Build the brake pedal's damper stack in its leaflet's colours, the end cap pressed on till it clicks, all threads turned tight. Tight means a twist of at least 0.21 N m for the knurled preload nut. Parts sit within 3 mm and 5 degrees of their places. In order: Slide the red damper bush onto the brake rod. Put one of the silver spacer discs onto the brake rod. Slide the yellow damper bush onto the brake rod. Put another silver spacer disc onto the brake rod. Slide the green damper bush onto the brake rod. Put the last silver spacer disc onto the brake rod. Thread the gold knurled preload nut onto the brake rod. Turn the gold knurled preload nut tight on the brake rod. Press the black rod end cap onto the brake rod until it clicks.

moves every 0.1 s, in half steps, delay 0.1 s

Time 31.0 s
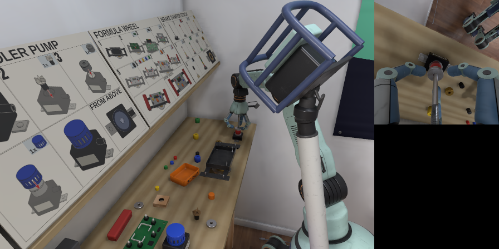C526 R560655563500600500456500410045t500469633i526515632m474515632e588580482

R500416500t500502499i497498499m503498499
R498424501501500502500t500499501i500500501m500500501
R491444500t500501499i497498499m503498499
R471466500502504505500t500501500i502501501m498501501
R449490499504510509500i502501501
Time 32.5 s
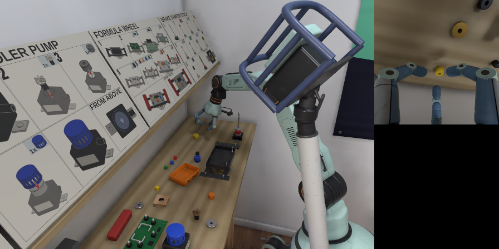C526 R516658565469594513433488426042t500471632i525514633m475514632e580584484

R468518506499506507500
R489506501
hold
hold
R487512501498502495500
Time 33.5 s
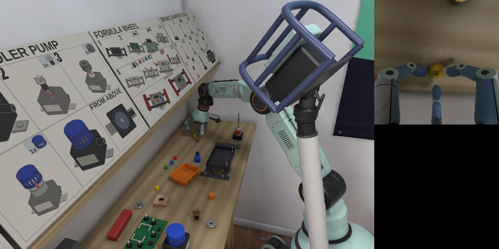C526 R506667566481598507428491431042t500471632i525514633m475514632e569596493

R496522502490502474500
R496520502491500476500
R498512501495500485500
hold
R500500500
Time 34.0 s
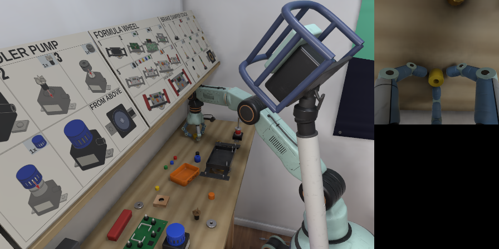C526 R505671566500600500427500432042t500471632i525514633m475514632e562607499

Rt500506500i496498500m504498500
hold
Ri496498500m504498500
Rt500503500i496498500m504498500
Ri496498500m504498500
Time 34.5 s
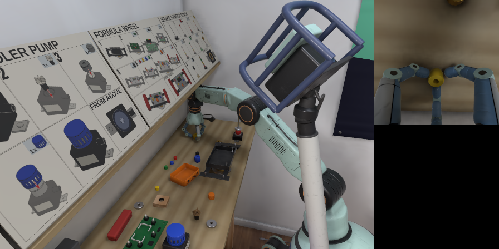C526 R505671566500600500427500432032t500477632i521512633m479512632e562607499

Rt500502500i496498500m504497500
Rt500503500i496498500m504497500
Rt500504500i496497500m504497500
Rt500499499i499499499m501500499
Rt500501498i496498497m504498497
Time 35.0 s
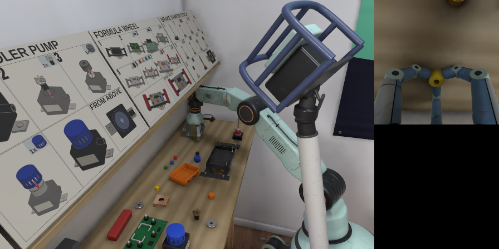C526 R505671566500600500427500432024t500480633i517510633m483510633e562607499

Rt500503497i494496495m506497495
Rt500505498i493496496m507496496
hold
Ri494497497
Rt500504498
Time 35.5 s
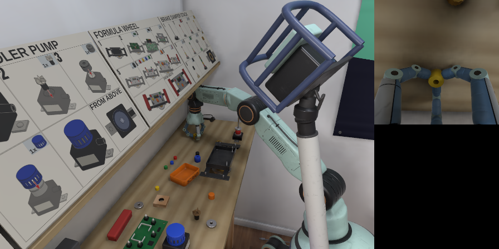C526 R505671566500600500427500432023t500479632i517509632m484509632e562607499

hold
hold
R502488499504500514500
R504478498511500528500
R507470497513500534500
R512470497513500534500
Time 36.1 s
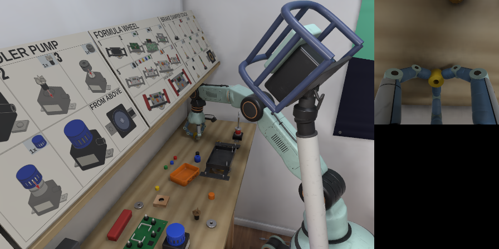C526 R505668566487599505427494432023t500479632i517509632m484509632e569596493

R527466496514500531500
R547458496512500525500
R564452495504500509500
R575448496497500493500
R578440497493500485500
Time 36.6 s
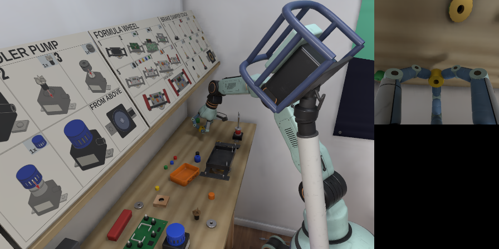C526 R517657565468594513429486431023t500479632i517509632m484509632e582583483

R579436499492500482500
R579434499493500479500
R579436499492500477500
R579438499491500480500
R581438498491500480500
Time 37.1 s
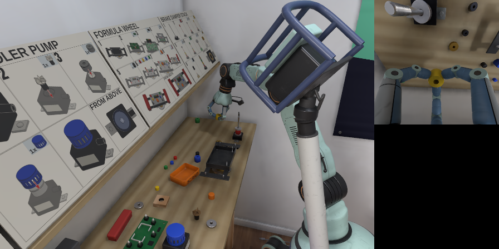C526 R538640564484598507427493432023t500479632i517509632m484509632e586580481

R581442498491500480500
R576450498492500482500
R562466500493500485500
R548478500494500487500
R526488499m505496497
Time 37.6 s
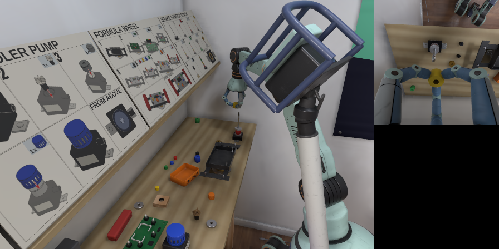C526 R558627564498600501427499432023t500479632i517509632m484509632e589580483

R509496500
hold
hold
R500516500
R500532500
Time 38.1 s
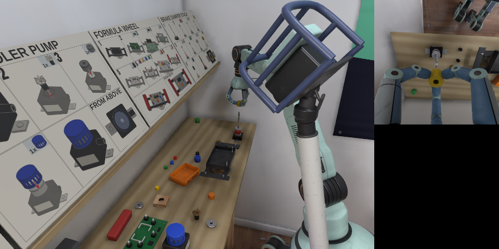C526 R560627564500600500427500432023t500479632i517509632m484509632e589580483

R500530500
R500522500502500499500
R500518500
R500516500
R500514500
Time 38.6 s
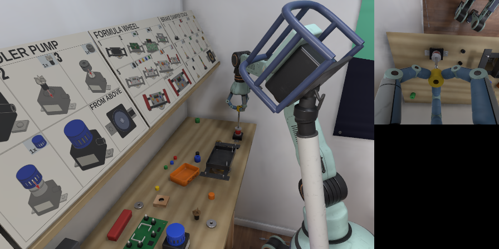C526 R561634564500600500427500432023t500479632i517509632m484509632e589580482

R500510500
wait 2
R500500500
hold
R500502500
R500514500
